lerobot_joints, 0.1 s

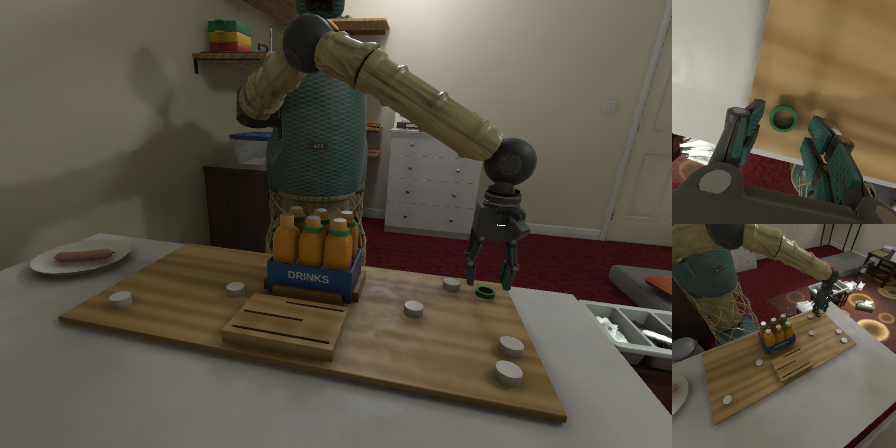R joints 109 -19 48 63 -46 -61 79, 761 338 58, 0 0 -100, -29 -96 0, 56. Torso joints 558. Camera 1374 -22 373, -95 7 -32, 7 100 3
{"j1.pos": 109.2, "j2.pos": -18.5, "j3.pos": 47.8, "j4.pos": 62.7, "j5.pos": -46.0, "j6.pos": -60.6, "j7.pos": 78.9, "grip.pos": 50, "t1.pos": 558.4}

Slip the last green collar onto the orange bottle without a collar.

{"j1.pos": 108.9, "j2.pos": -18.6, "j3.pos": 47.6, "j4.pos": 62.4, "j5.pos": -46.1, "j6.pos": -60.4, "j7.pos": 78.8, "grip.pos": 50, "t1.pos": 558.3}
